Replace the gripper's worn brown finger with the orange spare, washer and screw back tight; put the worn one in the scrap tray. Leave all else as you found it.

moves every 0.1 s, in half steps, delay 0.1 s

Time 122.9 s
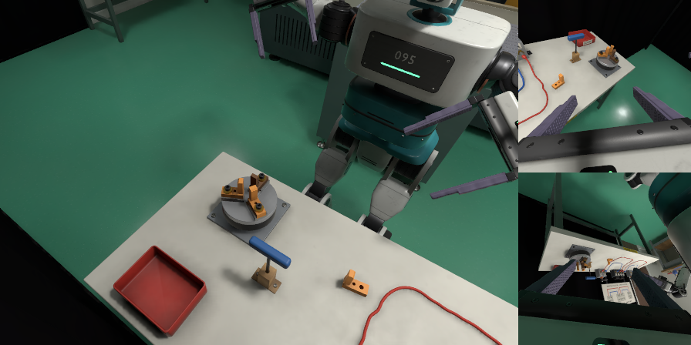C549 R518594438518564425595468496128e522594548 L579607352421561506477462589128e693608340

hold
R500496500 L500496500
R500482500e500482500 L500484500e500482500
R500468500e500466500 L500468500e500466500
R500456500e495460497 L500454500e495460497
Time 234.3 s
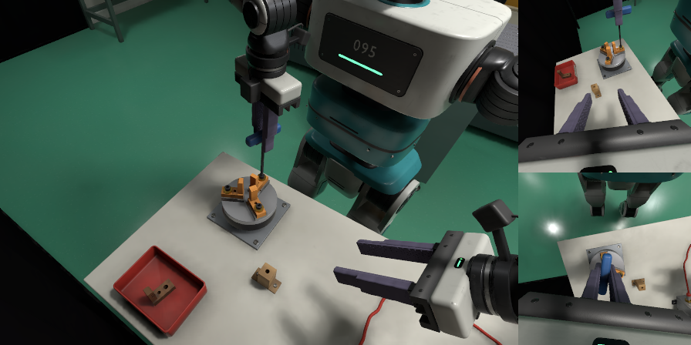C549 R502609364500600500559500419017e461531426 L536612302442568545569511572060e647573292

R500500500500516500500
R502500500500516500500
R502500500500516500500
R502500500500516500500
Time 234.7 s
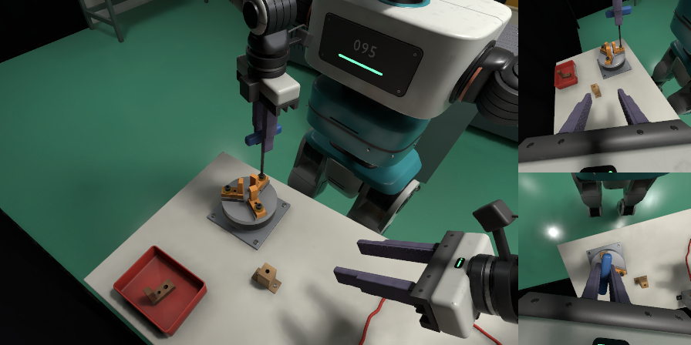C549 R502609364500600500553500415017e461530426 L536612302442568545569511572060e647573292

R500500500500516500500
R500500500500518500500
R500500500500518500500
R502500500500516500500
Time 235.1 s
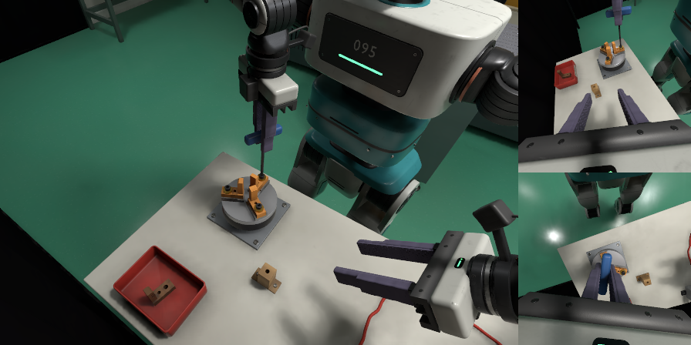C549 R502609364500600500546500411017e461530426 L536612302442568545569511572060e647573292

R502500500500518500500
R500500500500526500500e507486503
R500500500500532500500
R500500500500492500500
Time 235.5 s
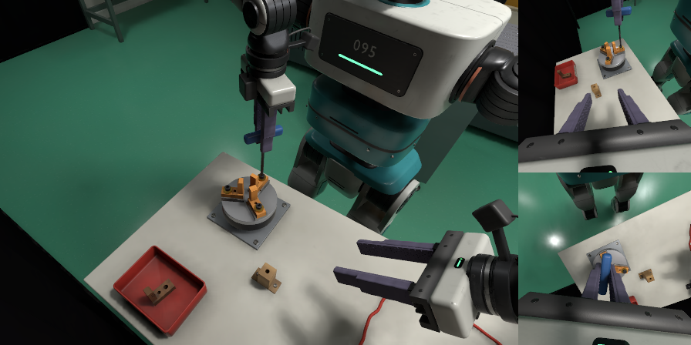C549 R502609364500600500535500406018e462528426 L536611302442568545569511572060e647573292

hold
hold
hold
hold
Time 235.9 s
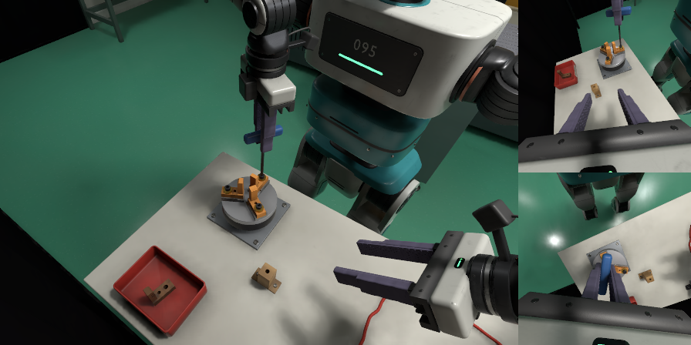C549 R502609364500600500540500408017e462528426 L536612302442568545569511572060e647573292

R500498500500490500500
R500498500500480500500
R500496500500486500500
R500492500500494500500
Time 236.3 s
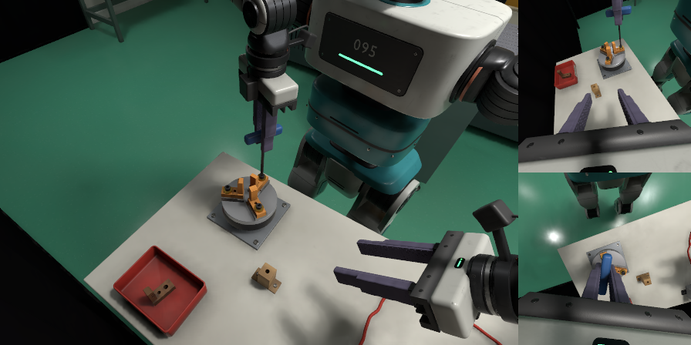C549 R502609364500600500548500412017e461529426 L536612302442568545569511572060e647573292

R500480500500492500500
R500468500500482500500
R501454496500464500500
R502448489500448500500
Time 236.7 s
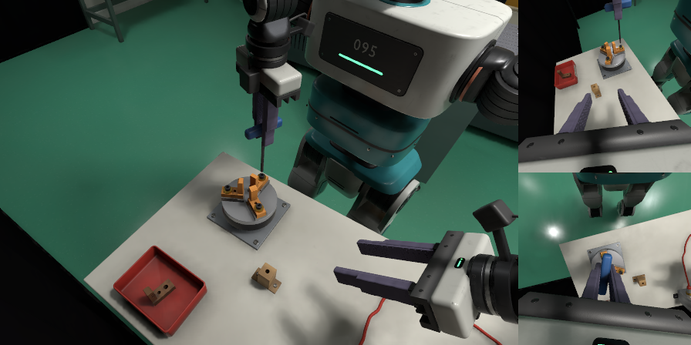C549 R502603364500600500558500418017e461528427 L536612302442568545569511572060e647573292

R502454473500436502500
R502466453500430500500
R504484432500426500500
R505496417500424500500
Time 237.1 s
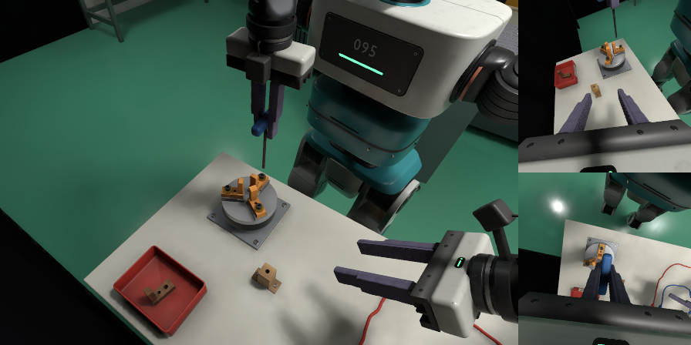C549 R503594356500600500590500456017e463529422 L536612302442568545569511572060e647573292

R506504411498424500500
R505508409498424500500
R504516411498424500500
R504524415496426501500
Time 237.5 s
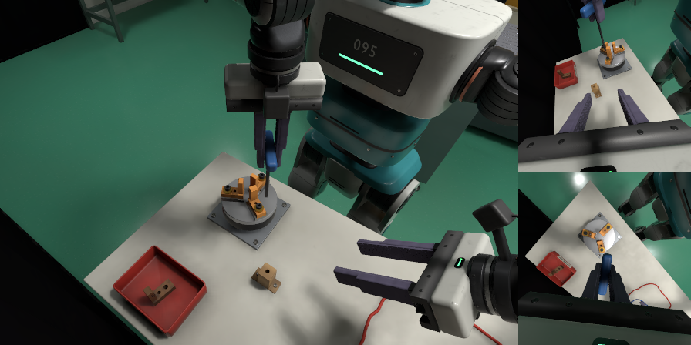C549 R504596334500600501598499521017e471537400 L536612302442568545569511572060e647573292

R505536417496426501500
R504544422498426500500
R503550430498432502500
R502552440497442503500
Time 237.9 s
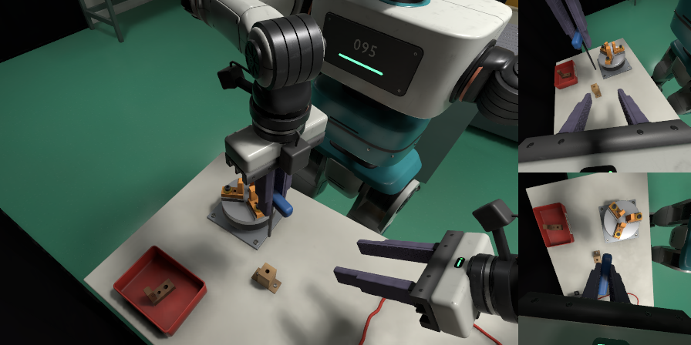C549 R505603319501600501576499565017e478544390 L536612302442568545569511572060e647573292

R501548459496460501500
R501540475498476500500
R498528488
R499518496498498500500
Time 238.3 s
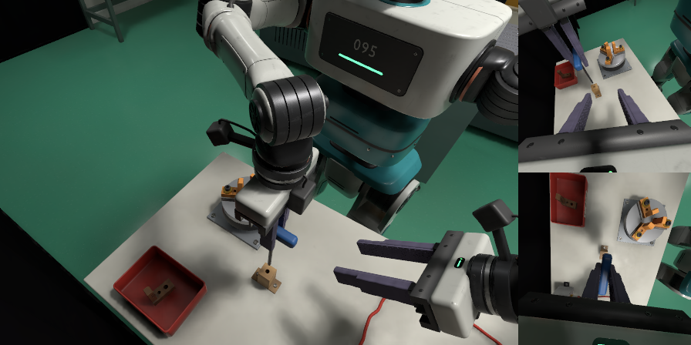C549 R506613311500600501556500583017e484551383 L536612302442568545569511572060e647573292

hold
R500502500
R500500500
hold
R500502500
R498508500
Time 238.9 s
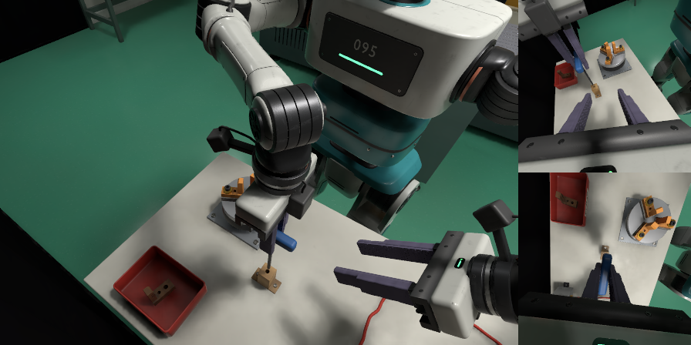C549 R505615311500600500556501583017e483552383 L536612302442568545569511572060e647573292

R498516500
R498518500
R500514500
R500510500
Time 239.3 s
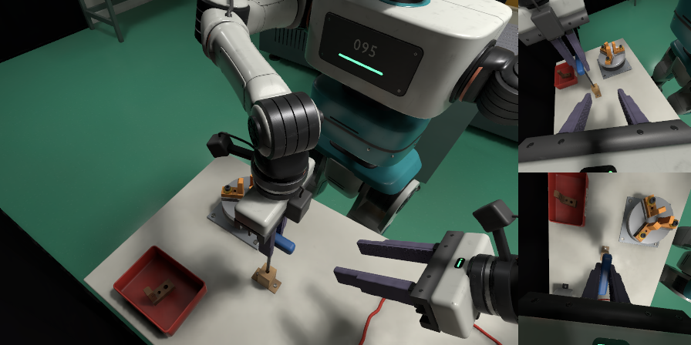C549 R505618311500600500556501583017e483554383 L536612302442568545569511572060e647573292

R500510500
R500510500
R500508500
R500506500
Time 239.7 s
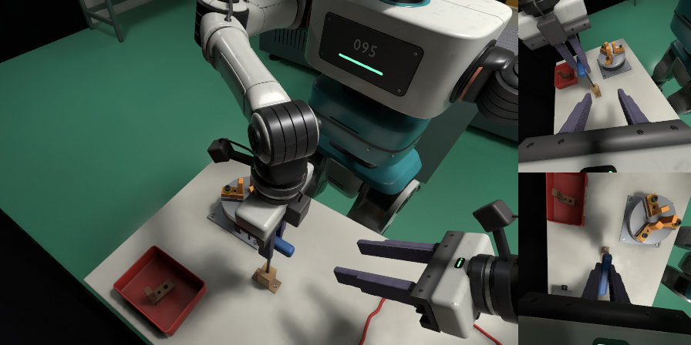C549 R505620311500600500556500583017e482555383 L536612302442568545569511572060e647573292

hold
hold
hold
R500506500
R500514500
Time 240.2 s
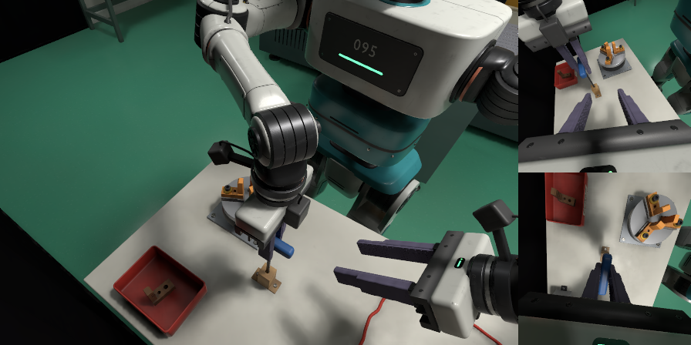C549 R505621311500600500556501583017e482555383 L536612302442568545569511572060e647573292

R500524500
R500532500
R500534500
R500530500
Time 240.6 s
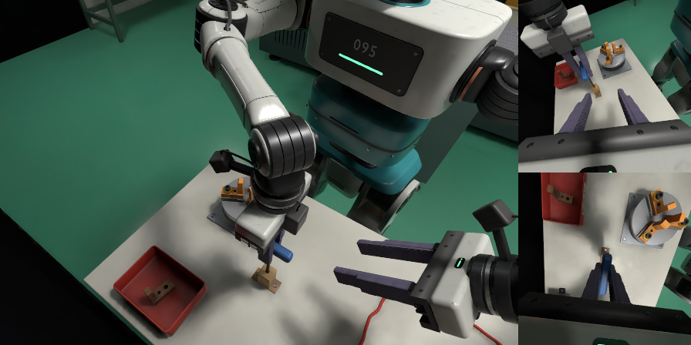C549 R505627311500600500556500583017e482559383 L536612302442568545569511572060e647573292

R498518500
R498510500502500500540
R500504500502500500540
R502500500500500500540
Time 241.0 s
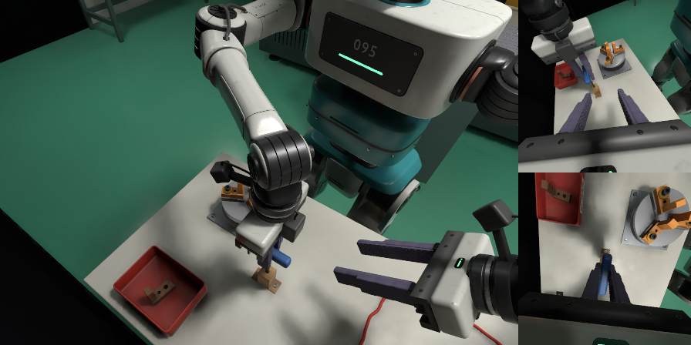C549 R505631311500600500556500583017e482560382 L536612302442568545569511572060e647573292

R502500500498500500540
R500500500500500500522
hold
hold
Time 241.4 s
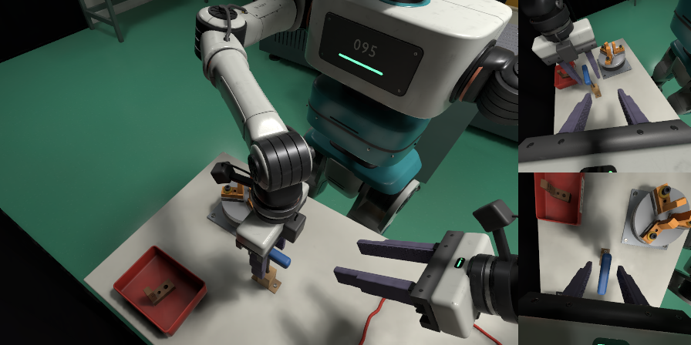C549 R505631311500600500556500583057e482560382 L536612302442568545569511572060e647573292

hold
hold
hold
hold
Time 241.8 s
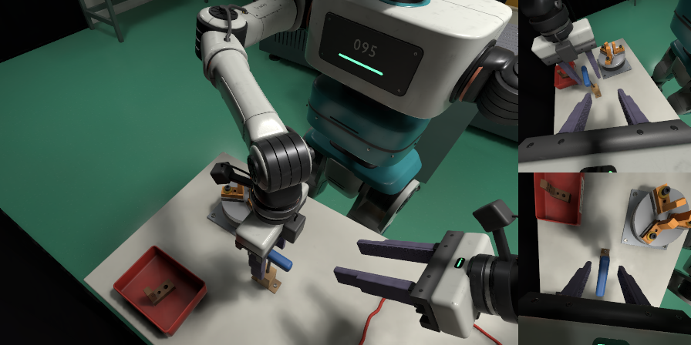C549 R505631311500600501556500583060e482560382 L536612302442568545569511572060e647573292

R500492500 L502496498500500500540
R500482500 L503490497500500500540
R500464502498500500500 L507482492500500500540
R501450504496500501500 L510476490500500500540
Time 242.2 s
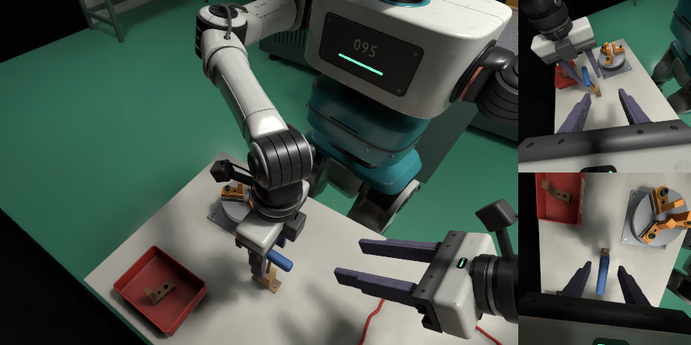C549 R505629311500600500556500583060e482559382 L537610302442568545569511572074e647573292

R502438512488500501500 L514468487500500500532
R505432522478502503540e454448551 L515464485
R505432532466502503540 L513466485
R509434541458500505540 L512472489
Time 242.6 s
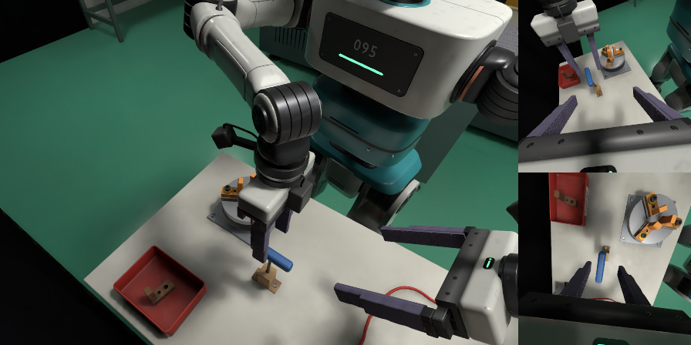C549 R506614315497599487556512582062e472548394 L540603299442568545569511572128e648571293

R511440543460500504540 L507480492
R512452538464500504533 L503488495
R510466527474498503500 L502496498
R506480517486498501500
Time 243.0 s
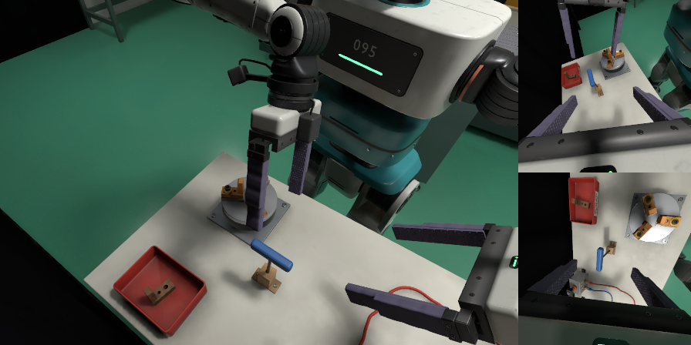C549 R508603322494591460556536575128e463542407 L541599297442568545569511572128e648571293

R502492508494500499500
hold
hold
hold
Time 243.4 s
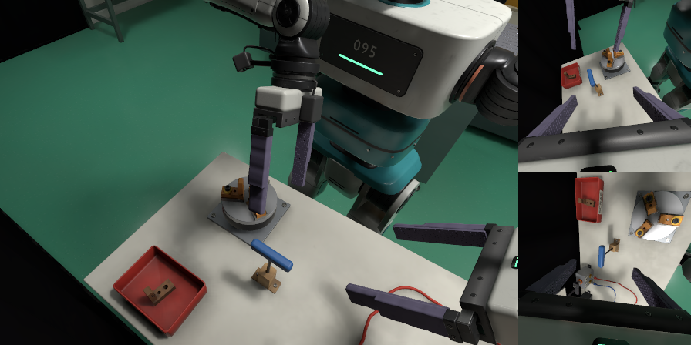C549 R508600325494588453555542572128e461541411 L541599297442568545569511572128e648571293

hold
hold
hold
hold
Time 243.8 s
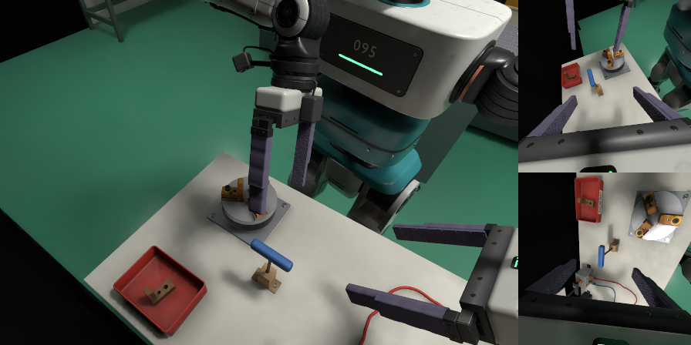C549 R508600325494588453555542572128e461541411 L541599297442568545569511572128e648571293

hold
hold
hold
hold
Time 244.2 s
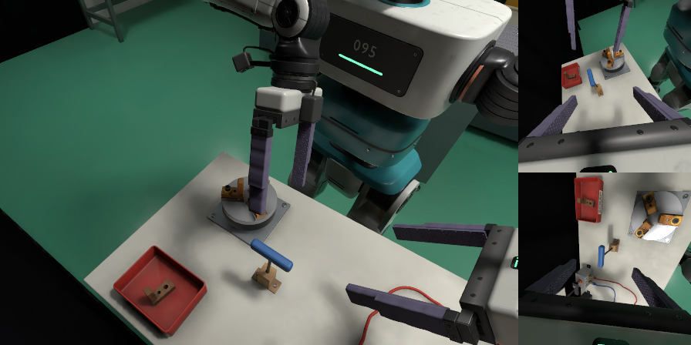C549 R508600325494588453555542572128e461541411 L541599297442568545569511572128e648571293

done
